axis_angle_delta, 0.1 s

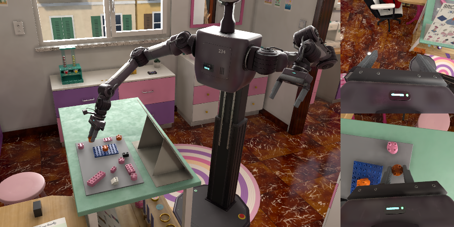R 538 -502 42, 41 -11 -91, -26 -96 0, 30. L 259 415 467, 55 -11 -83, -34 -93 -10, 110. Base. Camera 1404 782 961, -69 -57 -45, -64 76 2

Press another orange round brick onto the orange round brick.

right position: -0.1 2.7 2.1; rotation: -0.01 0.02 -1.00 6.2; gripper: 2.0
left position: -0.1 0.0 0.0
base: 0.0 0.0 0.0
